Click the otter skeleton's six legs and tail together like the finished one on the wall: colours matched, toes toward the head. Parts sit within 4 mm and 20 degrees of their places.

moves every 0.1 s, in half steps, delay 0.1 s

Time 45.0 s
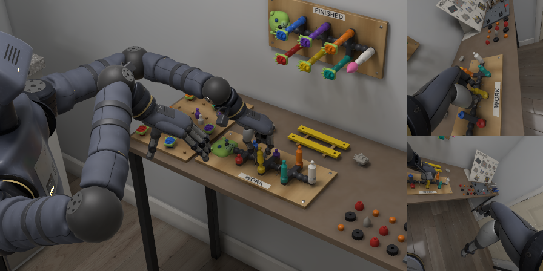C535 R471718545500600500600500506096t515488623i521606624m504606625r487607622l472604602e442688464 L519777617502600500400502507003t515467624i516441625m506455563r490458556l478458551e435735675

L502500504500500504500
L502502504
L500508502t503482494i502515495
L500514500
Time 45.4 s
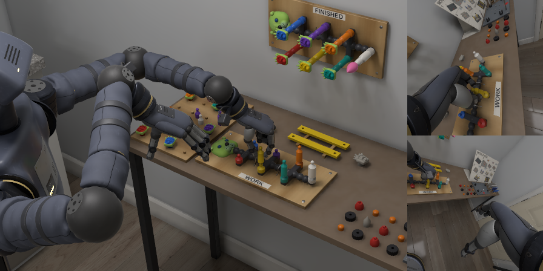C535 R471718545500600500600500506096t515488623i521606624m504606625r487607622l472604602e442688464 L520778618501600500400501507003t516467624i516441625m506455563r490457556l478458551e435735675

L500516500t502487496i502512496
L500510500t500496499i501505499
L500506500t500502500i501500499
Lt500503500i500499499
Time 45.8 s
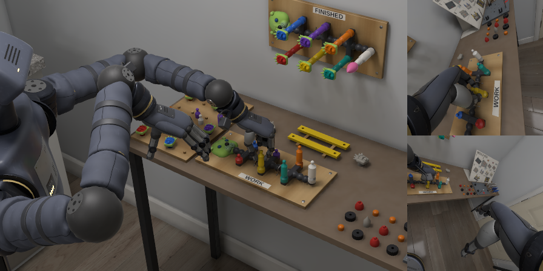C535 R471718545500600500600500506096t515488623i521606624m504606625r487607622l472604602e442688464 L520781618501600500400501507005t515467624i516439626m506455563r490457556l478458551e435736675

L500498500t500503500i500497500
L500480498t500504500i499496500
L500462498500500502500i500497500
L498470498i499497500m500499503r500501502l500501504
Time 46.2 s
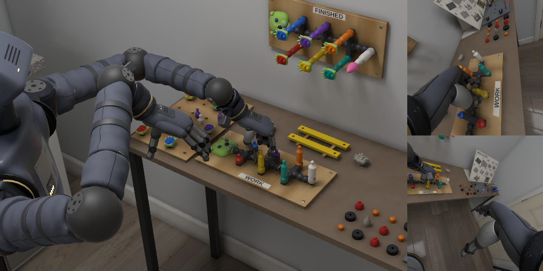C535 R471718545500600500600500506096t515488623i521606624m504606625r487607622l472604602e442688464 L520777618500600500400500507011t515472624i516436625m506455563r490457556l478458551e435734674

Lm500501504r500502506l500501503
L500500500m500501505r500501504l501502506
Lt500496500i500503500m500501509r500501508l501502506
Lt500495500i500504500l501501505
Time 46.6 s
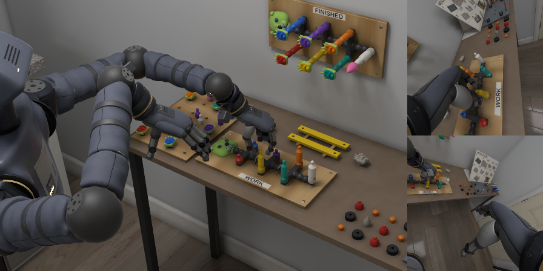C535 R471718545500600500600500506096t515488623i521606624m504606625r487607622l472604602e442688464 L520775618500600500400500507012t515472624i515434625m506457569r490459562l478461557e435734674

Li500505500
Lt500496500i500505500r500500501
Lt500497500i501505500
Lt500497500i501505500
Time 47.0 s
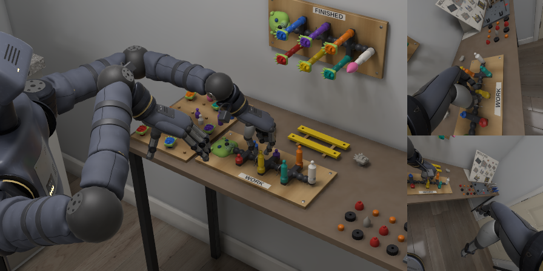C535 R471718545500600500600500506096t515488623i521606624m504606625r487607622l472604602e442688464 L520775618500600500400500507003t515467624i516440625m506456574r490460566l479461560e435734674

Lt500497500i501505500
Lt499496500i500505500
Lt500498500i500502500
Lt501495498i501506497m500500499r500500499l500500499
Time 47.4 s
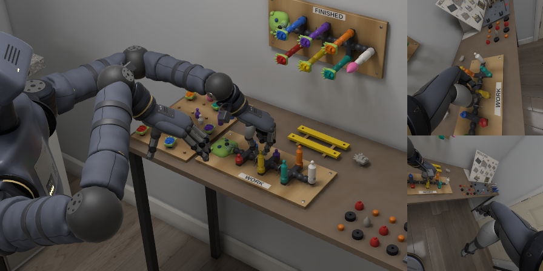C535 R471718545500600500600500506096t515488623i521606624m504606625r487607622l472604602e442688464 L520775618500600500400500507000t515465625i516443626m506456574r490460566l479461560e435734674

Lt502488496i502512495m500500497r500500497l500500497
Lt502483494i503517493l501500497
L500502500i503515494m500500497r500500497
L500514502i503515494m500500497r500500497l501499498
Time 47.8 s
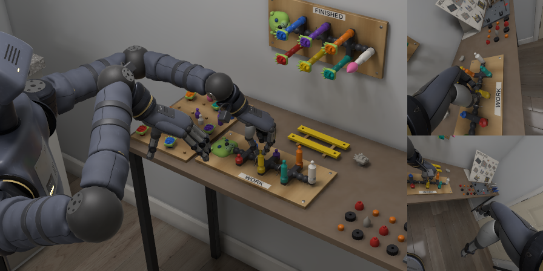C535 R471718545500600500600500506096t515488623i521606624m504606625r487607622l472604602e442688464 L520776618500600500400500507000t515463624i517445625m506456571r490460563l479461557e435734674

L498526504502500502500m500500497l501500498
L496532504502500504500m500500497r500500497l500500498
L496540504502500506500m500500497r500500497l500500498
L496542506
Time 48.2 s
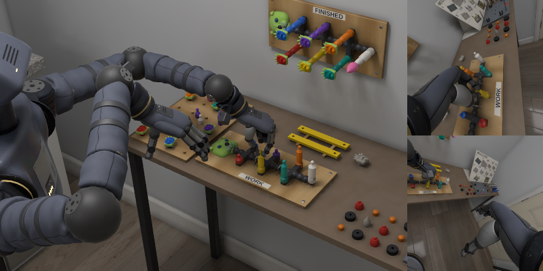C535 R470718544500600500600500506096t515488623i521606624m504606625r487607622l472604602e442687464 L520777618500600500400500508000t515462624i519446625m506456567r490460560l479461554e435735674

Li500515494m500500497r500499497l500499498
L496540504500500508500
hold
Lm500499498r500499499l500499499
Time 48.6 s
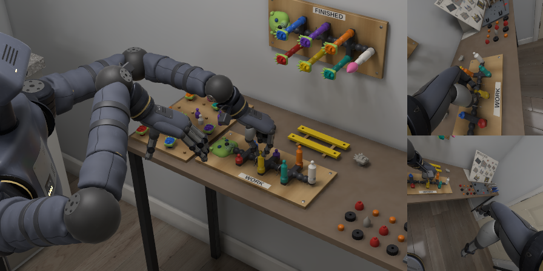C535 R470718544500600500600500506096t515488623i521606624m504606625r487607622l472604602e442688464 L520777617500600500400500508000t513462623i516446625m506456565r490459557l479460552e436735674

L496536508
L498522506502500502500
L498508502502500500500t503489496i502511495r500499499e496494504
L500504502t501496499i501504499r500500499
L500502502t500501500i500499500m500500501r500501500
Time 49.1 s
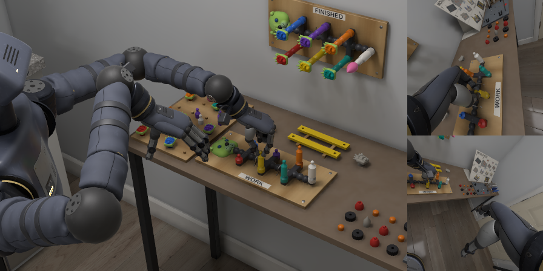C535 R471718545500600500600500506096t515488623i521606624m504606625r487607622l472604602e442687464 L520777617500600500400500508000t513463624i516446624m506455563r490458556l478459551e435734674

Lt500502500i500497501r500501501
L498502502t500503500i499496500
L500500502t500504500i499495500
L500498502t501509500i498487500m500502503r500500503l500501504
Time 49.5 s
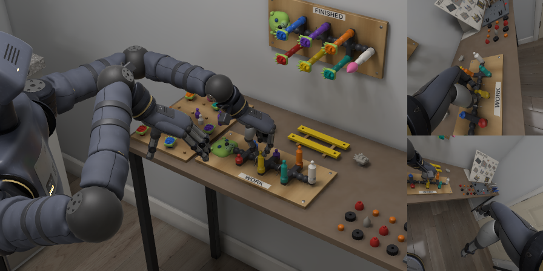C535 R471718545500600500600500506096t515488623i521606624m504606625r487607622l472604602e442687464 L520777618500600500400500508001t513465624i517444625m506455564r490459557l478459551e435734674

L500488500i498487500m500500504r500501504l500501503
L498478502i499492500m500501507l501503504
L491476521500498500500t501503500r500501505l501502503
L480478541500496500500m500499503l501501503
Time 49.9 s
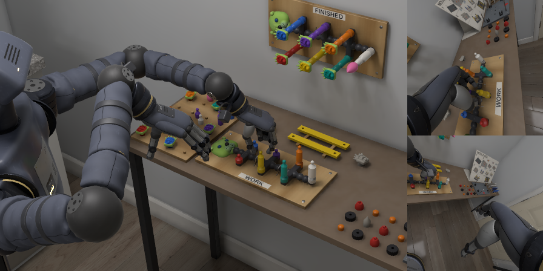C535 R471718545500600500600500506096t515488623i521606624m504606625r487607622l472604602e442687464 L520774618500600501400500508015t514473624i515431625m506456568r490460561l478460555e435733674

L472484564500496500500m500500502r500499503
L466490580500496500500m500500502r500500502l500500502
L465496586498496500500m500500502
L463496588498494500500m500500502
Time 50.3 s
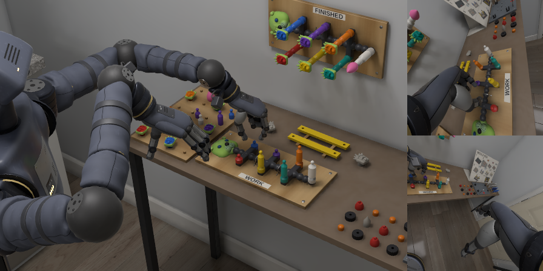C535 R471718545500600500600500506096t515488623i521606624m504606625r487607622l472604602e442687464 L514771631500600501400500505016t515475624i515431625m507456572r490460565l479461558e427732682

L461498590500494500500l500499501e430490544
L461500590502496500500
L461500588500496500500
L463502588500494500500
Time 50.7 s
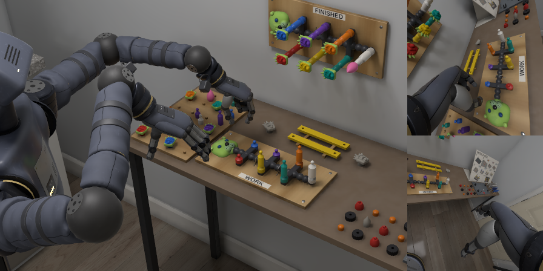C535 R471718545500600500600500506096t515488623i521606624m504606625r487607622l472604602e442688464 L506770651500600500400500501016t515475624i515431625m507457574r490460565l479461559e412731692

L463504590500494500500
L463510588500496502500
L466514578500496500500
L472516566500496500500
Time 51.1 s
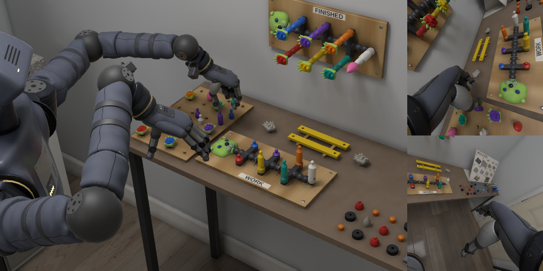C535 R471718545500600500600500506096t515488623i521606624m504606625r487607622l472604602e442688464 L496772672500600500400500497016t515475624i515431625m507457574r490460565l479461560e394730698

L480522543500496500500
L489526525
L497520510
hold
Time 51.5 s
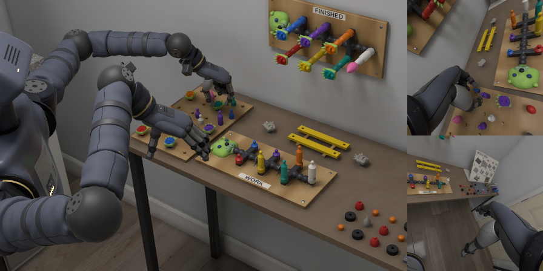C535 R471718545500600500600500506096t515488623i521606624m504606625r487607622l472604602e442688464 L492777681500600500400500495016t515475624i515431625m507457574r490460565l479461560e390731699

hold
hold
L498522498
L498544496502500502500
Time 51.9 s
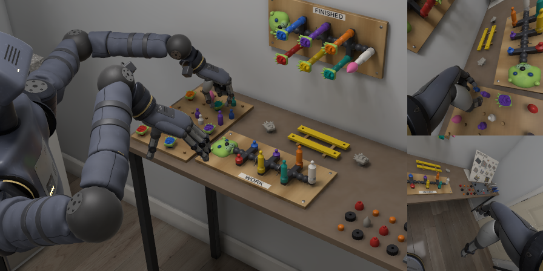C535 R471718545500600500600500506096t515488623i521606624m504606625r487607622l472604602e442688464 L492779681500600500400500495016t515475624i515431625m507457574r490460565l479461560e390731699

L498552498
L500544500t500497500i500503500
L500528500i500504500
L500514498t500497500
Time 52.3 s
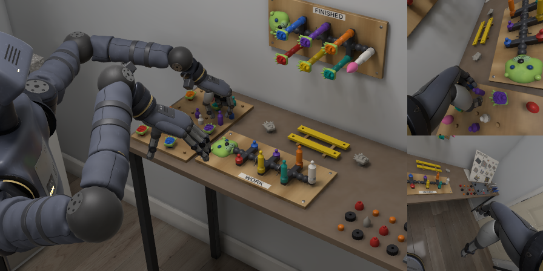C535 R471718545500600500600500506096t515488623i521606624m504606625r487607622l472604602e442688464 L492788681499600501400499495013t515473624i515433625m507457574r490460565l479461560e390733698

Lt500497500i500504500
L500500500i500504500
Lt500497500i500504500
L500498500t500497500i500504500
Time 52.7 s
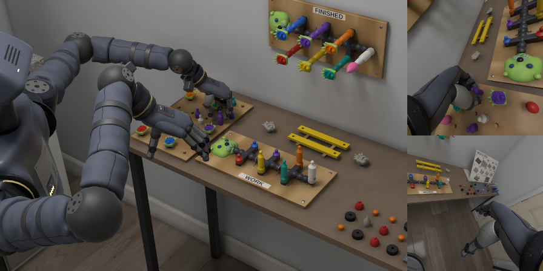C535 R471718545500600500600500506096t515488623i521606624m504606625r487607622l472604602e442688464 L492789681499600501400499495008t515470624i515437625m507456574r490460565l479461560e390733698

L500488500i500504500
L500474498t500497500i500504500
L504460494t500499500i500503499
L511450485t501491498i501509497m500500498r500499499l500500498
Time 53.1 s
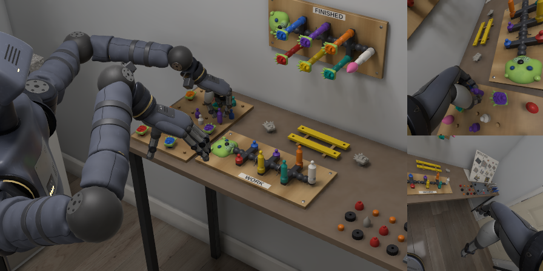C535 R471718545500600500600500506096t515488623i521606624m504606625r487607622l472604602e442688464 L492785680499600501400499495005t515469624i515439626m507456574r490460565l479461560e390732699

L528452466t502483495i503516494m500500497r500500497e534492494
L543456448500500498500t502481493i503517493l501500497e553494487
L552468435t502480493i503518493m500500497r500500497e563500482
L556480429i503519493m500500497r500500497l501499498e573502476
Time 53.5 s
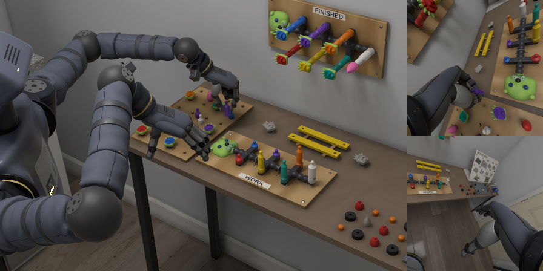C535 R471718545500600500600500506096t515488623i521606624m504606625r487607622l472604602e442688464 L501775670500600501400500495003t515467624i516441625m507456571r491460563l479461557e401731696

L558490427m500500497l501500498e573500472
L558494427500500498500m500500497r500500497l500500498
L558500427
L560500427m500500497r499500497l500500498
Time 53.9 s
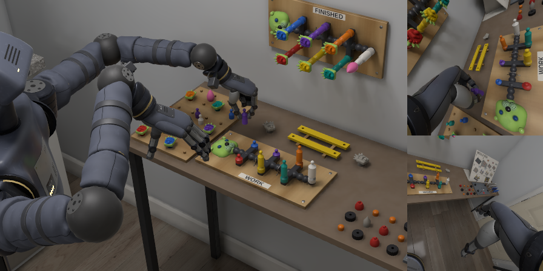C535 R471718545500600500600500506096t515488623i521606624m504606625r487607622l472604602e442688464 L514773654501600501400501495003t515467624i516441625m507456567r491460559l479460554e417732689

L558502427
L556504427500500498500t503481493m500500497r500499498l500499498
L552508435
L543510446
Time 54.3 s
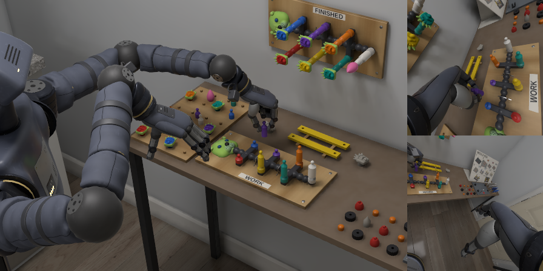C535 R471718545500600500600500506096t515488623i521606624m504606625r487607622l472604602e442688464 L525774640501600501400501495003t515467624i516441625m507456565r490460557l479460552e429733681

L528518462m500499498r499499499l500499499
L517522479
L508514492500500498500
Lr500498499
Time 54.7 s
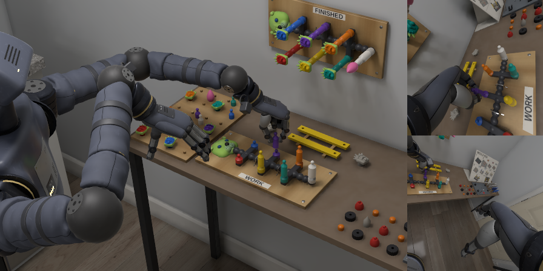C535 R471718545500600500600500506096t515488623i521606624m504606625r487607622l472604602e442688464 L531777633501600501400501495003t515467624i516441625m507455563r490459556l478459551e436735673

L498500500
hold
hold
L500504502t502482494i503518493
L502508502
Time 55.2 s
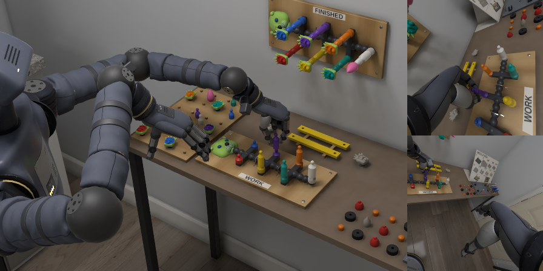C535 R471718545500600500600500506096t515488623i521606624m504606625r487607622l472604602e442688464 L531778633502600501400502495003t515467624i516441625m507455562r490457556l478459551e436735673

L502514502498500500500t502483494i503517493
L500514500t502487496i502513495
L500510500t501496499i501504499
Lt500501500i500499500
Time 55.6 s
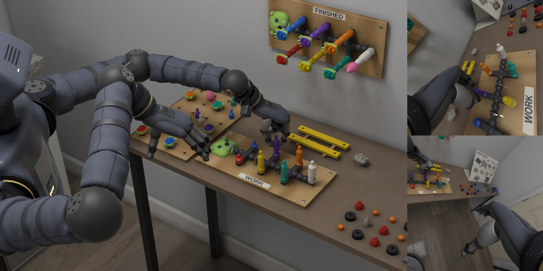C535 R471718545500600500600500506096t515488623i521606624m504606625r487607622l472604602e442688464 L531781633502600500400502495004t515467624i516441625m507455562r490457556l478459551e436736673

L500504500t500502500i500498500
L500500500t500503500i499497500e502492500
L498482500500500502500t500504500i499496500
L498462498500500504500t500505500i499495500m500501505r500502504l500501501
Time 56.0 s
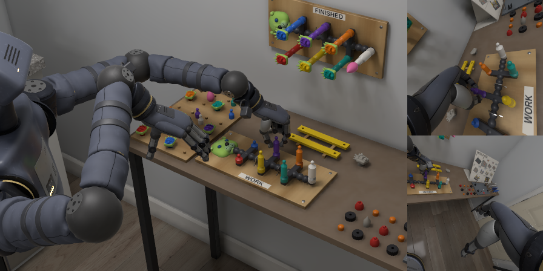C535 R471718545500600500600500506096t515488623i521606624m504606625r487607622l472604602e442688464 L531780633502600500400502495008t515470624i515438625m507455562r490457556l478459551e436735673

L500470498t500503500i500496500m500501504r500501503l501502505
Lt500501500m499501508r500502507l500501504
Lm499500505r500501504l500501503
L500500500t500496500i500505500m499500507r500501507l501501505
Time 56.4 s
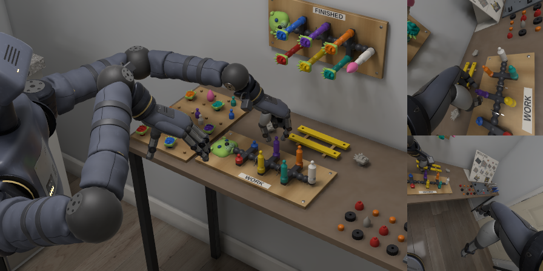C535 R471718545500600500600500506096t515488623i521606624m504606625r487607622l472604602e442688464 L531776633500600500400500495013t515473624i515433626m507456567r490459560l478460555e437733673

Lt500495500l501501504
Li500506500r500500503
Lt500496500i500506500m500500501
Lt500497500i501506500
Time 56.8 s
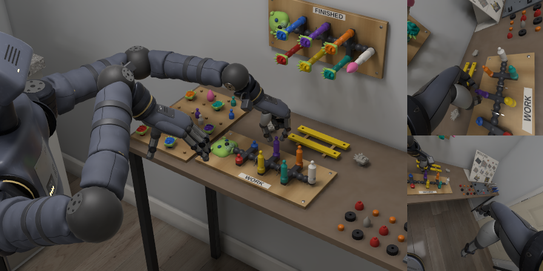C535 R471718545500600500600500506096t515488623i521606624m504606625r487607622l472604602e442688464 L531776633500600500400500495006t515469624i515439626m506456574r490460566l479461559e437733673

Lt500497500i501506500
Lt500496500i501506500
Lt500496500i501506499
Lt500499500i500502499
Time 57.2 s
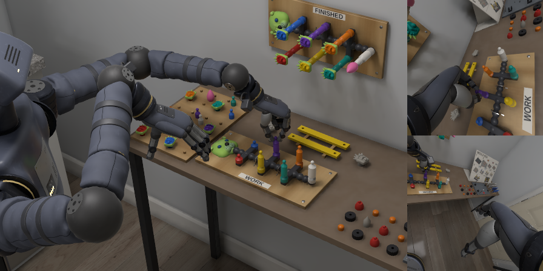C535 R471718545500600500600500506096t515488623i521606624m504606625r487607622l472604602e442688464 L531776633500600500400500495000t515466624i516444626m506456574r490460566l479461559e437733673

Lt501494498i501508497m500500499r500500499
Lt501487496i502513495m500500497r500500497l500500498
Lt502483494i503518493l501500497
L500502500m500500497r500500497
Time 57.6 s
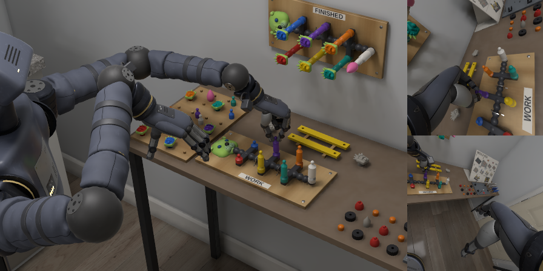C535 R471718545500600500600500506096t515488623i521606624m504606625r487607622l472604602e442688464 L531776633500600500400500495000t515465624i516446625m506456573r490460565l479461559e437733673

L498514502500498502500t502483494i503517493m500500497r500500497l501499497
L498526502500498504500m500500497r500500497
L496536504m500500497r500500497l500500498
L494544506502500506500m500500497r500500497l500500498
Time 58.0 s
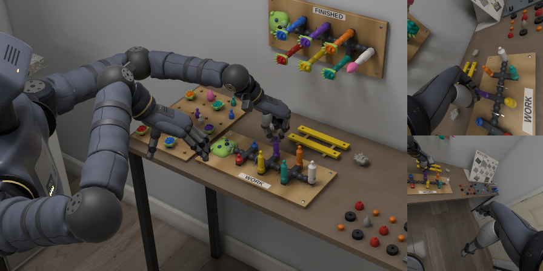C535 R470718545500600500600500506096t515488623i521606624m504606625r487607622l472604602e442688464 L532776633500600500400500494000t515464624i516447625m506456569r490460561l479460555e437734672

L494544506
Li503517493m500500497r500499497l500499498
L494544506500500508500
Lm500500497
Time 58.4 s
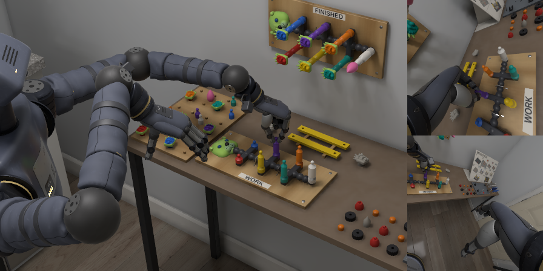C535 R470718544500600500600500506096t515488623i521606624m504606625r487607622l472604602e442688464 L532777633501600500400501494000t515464624i517447625m506456565r490459558l479460553e437734672

Lm500499498r499499499l500499499
L494540504
L496526502502500504500
L496510498500500502500t501488496i501513495r500499499
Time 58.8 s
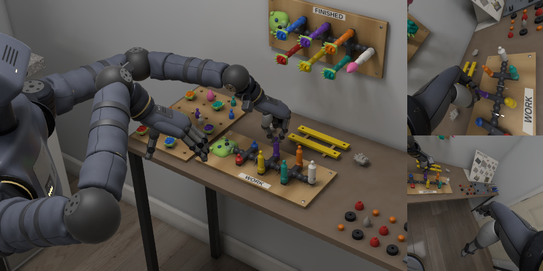C535 R470718544500600500600500506096t515488623i521606624m504606625r487607622l472604602e442688464 L532777633500600500400500494000t515464624i518447625m506455563r490458557l478459551e437734672

L496506498500500502500t500496499i500505499r501500500
L496504500t500501500i500499500
L496504500t501502500i501498500r500501500
L498504500t501503500i501497499
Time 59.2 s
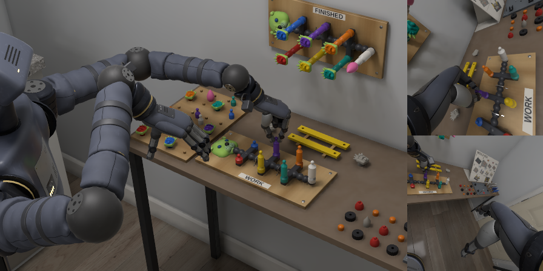C535 R471718545500600500600500506096t515488623i521606624m504606625r487607622l472604602e442688464 L531776633500600500400500494000t515465624i517445626m506455563r491459557l478459551e437734672

L498502500t500504500i500497500
L498500500t500510500i499486499m500502504r500501502l500501504
L498490500t500507500i498484499m500501503r500501506l500501503
L498478500t500505500i498487499m500501507l500502506
